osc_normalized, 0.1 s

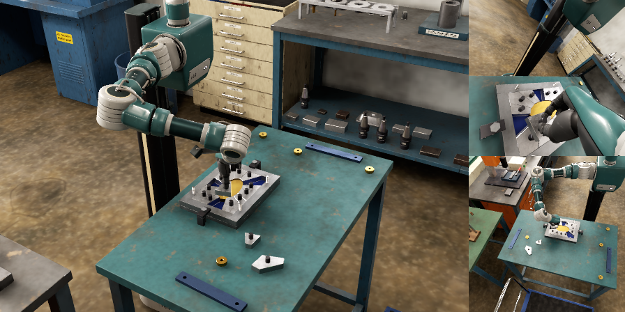R 398 -330 99, 0 0 -100, -65 76 0, 2, tips 15 34 125, 16 57 126, 7 45 63, -10 42 56, -22 42 51. Base. Camera 1051 -1425 993, -42 74 -53, 88 48 -3

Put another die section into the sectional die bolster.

[-0.023, -0.021, -0.043, 0.001, 0.000, -0.075, 1.00, 0.000, 0.000, 0.000, 0.000, 0.000, 0.000, 0.000, 0.000, 0.000, 0.000, 0.000, 0.000, 0.000, 0.000, 0.000, 0.000, 0.000, 0.000]
